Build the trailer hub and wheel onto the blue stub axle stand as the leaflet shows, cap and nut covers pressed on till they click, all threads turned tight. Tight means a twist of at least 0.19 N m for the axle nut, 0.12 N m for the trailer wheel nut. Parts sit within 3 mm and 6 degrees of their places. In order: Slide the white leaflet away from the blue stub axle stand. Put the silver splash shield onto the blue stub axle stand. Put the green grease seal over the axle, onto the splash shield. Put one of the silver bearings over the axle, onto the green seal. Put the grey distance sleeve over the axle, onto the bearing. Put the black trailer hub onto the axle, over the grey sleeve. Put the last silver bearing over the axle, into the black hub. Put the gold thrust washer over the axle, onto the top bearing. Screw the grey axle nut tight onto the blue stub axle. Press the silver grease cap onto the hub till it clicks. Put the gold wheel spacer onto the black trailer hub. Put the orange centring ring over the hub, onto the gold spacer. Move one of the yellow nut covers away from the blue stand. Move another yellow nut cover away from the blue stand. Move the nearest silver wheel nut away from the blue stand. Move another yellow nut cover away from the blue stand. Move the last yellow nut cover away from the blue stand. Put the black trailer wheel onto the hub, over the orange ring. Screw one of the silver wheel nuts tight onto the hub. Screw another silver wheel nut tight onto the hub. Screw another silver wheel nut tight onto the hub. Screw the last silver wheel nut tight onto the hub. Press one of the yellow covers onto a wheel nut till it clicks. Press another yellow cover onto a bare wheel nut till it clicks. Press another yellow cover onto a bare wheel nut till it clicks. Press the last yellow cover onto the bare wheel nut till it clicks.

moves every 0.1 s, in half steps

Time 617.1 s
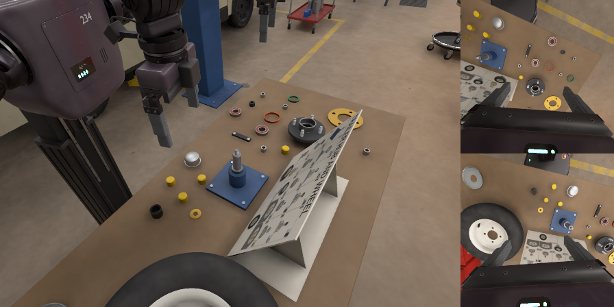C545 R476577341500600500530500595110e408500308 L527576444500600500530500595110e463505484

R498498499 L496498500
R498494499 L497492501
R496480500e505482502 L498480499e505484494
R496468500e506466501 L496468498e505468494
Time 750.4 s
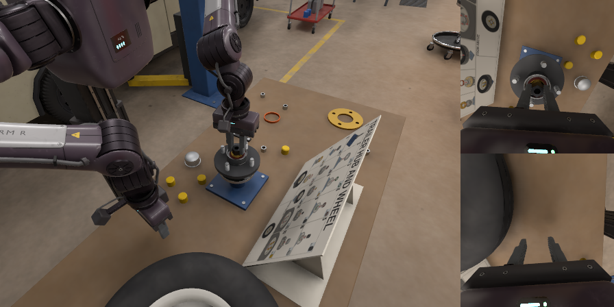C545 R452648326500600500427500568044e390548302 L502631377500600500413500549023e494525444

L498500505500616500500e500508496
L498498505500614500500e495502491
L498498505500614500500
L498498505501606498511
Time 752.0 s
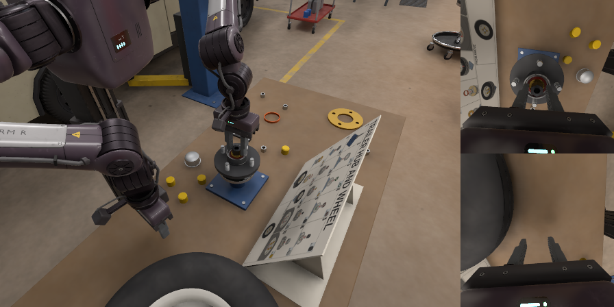C545 R452648326500600500427500568044e390548302 L502631377499600500410499543034e496530445

L497500503500386500500
L499500502501386498500
L498498504501386498500e506528501
L498498504500386500500e503516499
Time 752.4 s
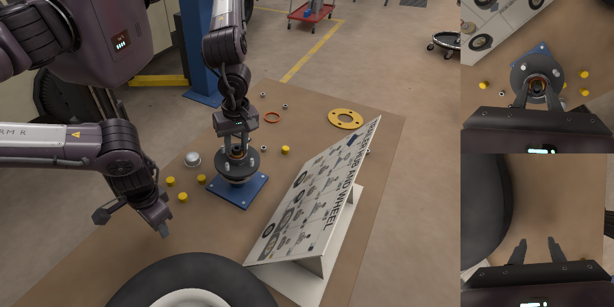C545 R452648326500600500427500568044e390548302 L502631377500600500409500459034e499537447

L498498504498386499500e499502497
L499498502498386499500e498504495
L499498502500386500500e498506495
L498498504500384500500e496498494
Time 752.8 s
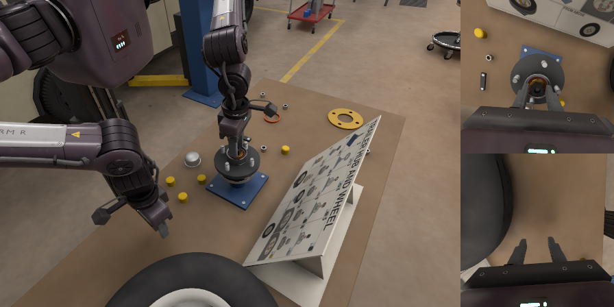C545 R452648326500600500427500568044e390548302 L502631377500600500473500404034e499537447

L497498503500384500500e496498494
L498498504500386500500e498504495
L498498504500386500500e496498494
L498498504500384500500e496500494
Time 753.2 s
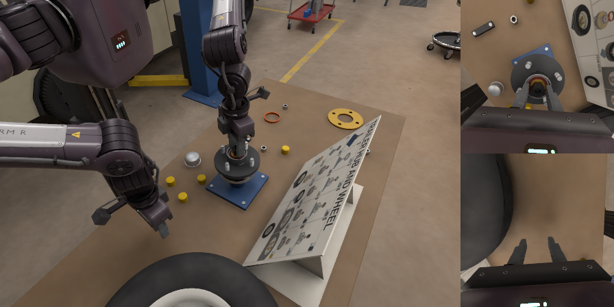C545 R452648326500600500427500568044e390548302 L502631377500600500556500417034e499537447

L498498504500386500500e498506495
L499498502500386500500e498504495
L499498502500384500500e496498494
L498500504500384500500e496500494
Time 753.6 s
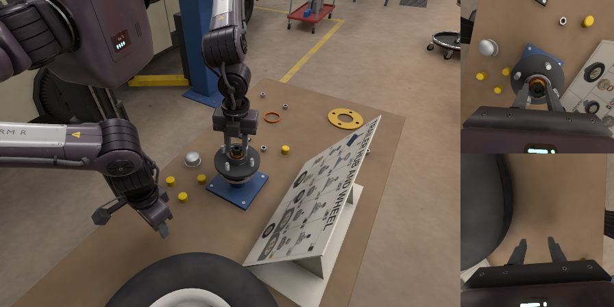C545 R452648326500600500427500568044e390548302 L502631377500600500600500490034e499537447

L498498504500386500500e498504495
L498498504500394500478e498504495
L498498504500434500500
L498500504500476500500
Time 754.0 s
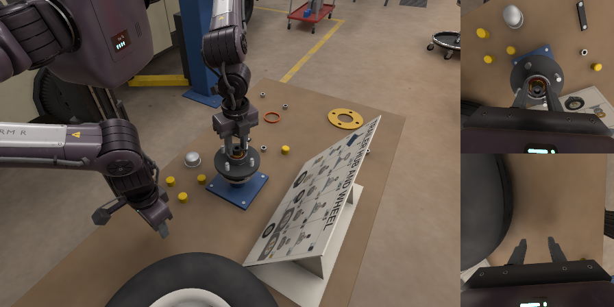C545 R452648326500600500427500568044e390548302 L502631377500600500587500550034e499537447

hold
hold
hold
L498498504500508500500
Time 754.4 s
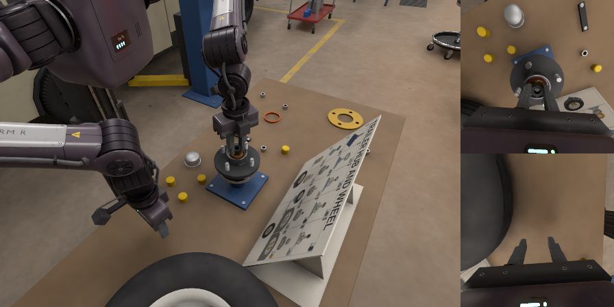C545 R452648326500600500427500568044e390548302 L502631377500600500587500550023e499538447

L497498503500548500500e493484492
L497498503500590500500
L497498503500608500500
L497498503500612500500e484470486
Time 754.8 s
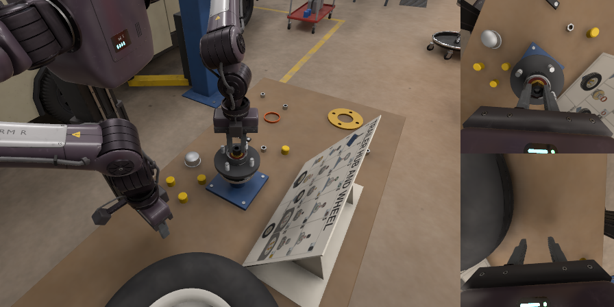C545 R452648326500600500427500568044e390548302 L502631377500600500599500486023e497533446

L497498503500612500500
L497498503500612500500e479466484
L497498503500612500500
L497498503500612500500e491490491
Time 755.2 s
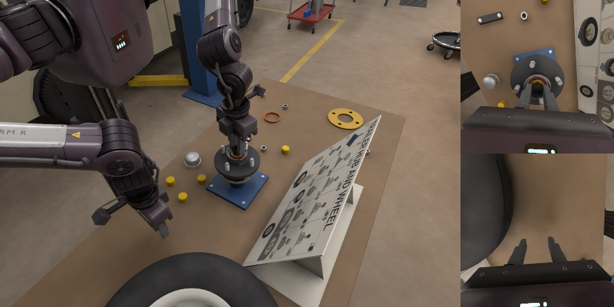C545 R452648326500600500427500568044e390548302 L502631377500600500554500416023e494525444

L497498503500612500500e499504497
L497498503500612500500e500506496
L496498505500612500500e500504496
L496498505500612500500e500506496
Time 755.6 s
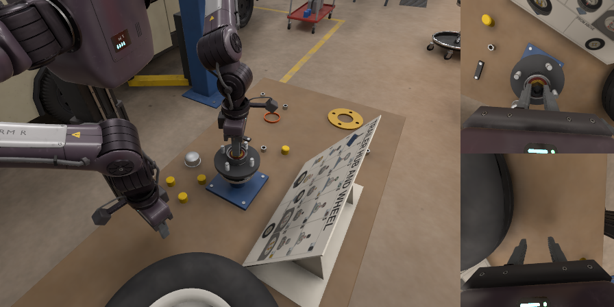C545 R452648326500600500427500568044e390547302 L502631377500600500473500404023e494525444

L496498505500612500500e498506495
L496498505500612500500e498504495
L496498505500612500500e498502495
L496498505500612500500e497504492
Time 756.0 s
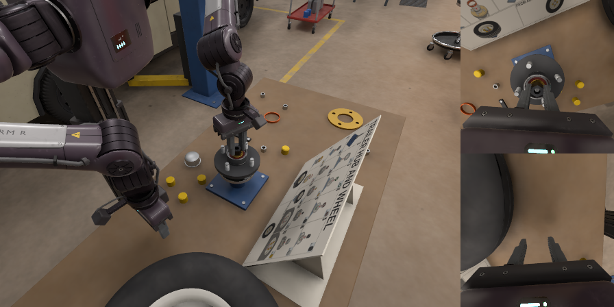C545 R452648326500600500427500568044e389548302 L502631376500600500410500457023e494525444

L496498505502612501500e498506495
L496498505502612501500e498506495
L498498505500612500500e498504495
L498498505500612500500e496500494
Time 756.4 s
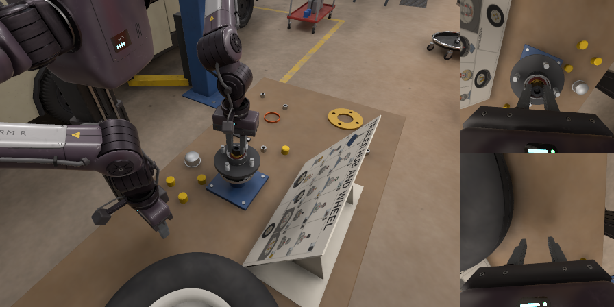C545 R452648326500600500427500568044e390548302 L502631376500600500408500539023e494525444

L498498505500612500500e496500494
L498498505500604500500e500508496
L498498505500566500500
L498498505500526500500
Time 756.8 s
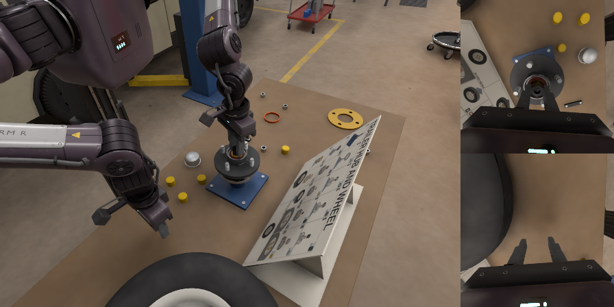C545 R452648326500600500427500568044e390548302 L502631377500600500445500584023e494525444

hold
hold
L498498505502502501511
hold
hold
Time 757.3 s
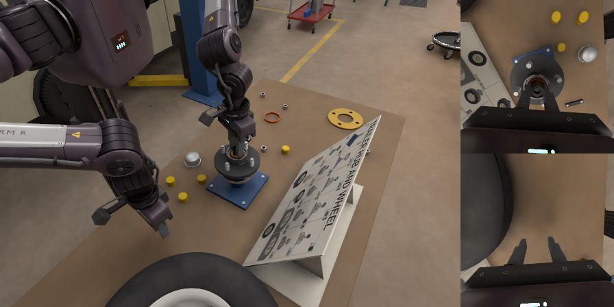C545 R452648326500600500427500568044e390548302 L502631377500600500447500585023e494525444

hold
hold
hold
hold
